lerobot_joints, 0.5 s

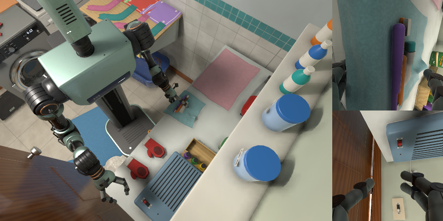R joints -4 12 137 7 -83 -81, 510 -260 1094, 77 0 -64, 0 100 0, 45, tips 0 -32 145, 12 31 146, -12 30 146. L joints -54 17 120 -31 -23 -128, 284 325 854, 74 14 -65, 64 12 76, 126, tips 0 73 145, 12 -72 146, -12 -72 146. Torso joints 821. Base. Camera 611 -73 2033, -28 24 -93, 64 77 0
{"right_j1.pos": -3.6, "right_j2.pos": 11.7, "right_j3.pos": 136.8, "right_j4.pos": 7.0, "right_j5.pos": -82.7, "right_j6.pos": -81.4, "right_grip.pos": 36, "right_thumb_x.pos": 0.0, "right_thumb_y.pos": -32.0, "right_thumb_z.pos": 145.2, "right_index_x.pos": 11.5, "right_index_y.pos": 30.6, "right_index_z.pos": 146.5, "right_middle_x.pos": -11.5, "right_middle_y.pos": 30.1, "right_middle_z.pos": 146.4, "left_j1.pos": -54.3, "left_j2.pos": 16.8, "left_j3.pos": 120.1, "left_j4.pos": -30.9, "left_j5.pos": -22.8, "left_j6.pos": -127.7, "left_grip.pos": 100, "left_thumb_x.pos": 0.0, "left_thumb_y.pos": 72.9, "left_thumb_z.pos": 145.2, "left_index_x.pos": 11.5, "left_index_y.pos": -71.7, "left_index_z.pos": 146.3, "left_middle_x.pos": -11.5, "left_middle_y.pos": -71.8, "left_middle_z.pos": 146.2, "t1.pos": 820.9, "forward.pos": 0.0, "left.pos": 0.0, "turn_left.pos": 0.0}

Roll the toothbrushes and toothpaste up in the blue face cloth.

{"right_j1.pos": -3.7, "right_j2.pos": 11.7, "right_j3.pos": 136.9, "right_j4.pos": 7.0, "right_j5.pos": -82.7, "right_j6.pos": -81.4, "right_grip.pos": 36, "right_thumb_x.pos": 0.0, "right_thumb_y.pos": -32.1, "right_thumb_z.pos": 145.2, "right_index_x.pos": 11.5, "right_index_y.pos": 31.0, "right_index_z.pos": 146.8, "right_middle_x.pos": -11.5, "right_middle_y.pos": 31.1, "right_middle_z.pos": 146.1, "left_j1.pos": -55.7, "left_j2.pos": 18.7, "left_j3.pos": 123.5, "left_j4.pos": -30.6, "left_j5.pos": -24.9, "left_j6.pos": -126.4, "left_grip.pos": 100, "left_thumb_x.pos": 0.0, "left_thumb_y.pos": 72.8, "left_thumb_z.pos": 145.2, "left_index_x.pos": 11.5, "left_index_y.pos": -70.7, "left_index_z.pos": 146.4, "left_middle_x.pos": -11.5, "left_middle_y.pos": -71.8, "left_middle_z.pos": 146.3, "t1.pos": 820.9, "forward.pos": 0.1, "left.pos": 0.0, "turn_left.pos": 0.0}
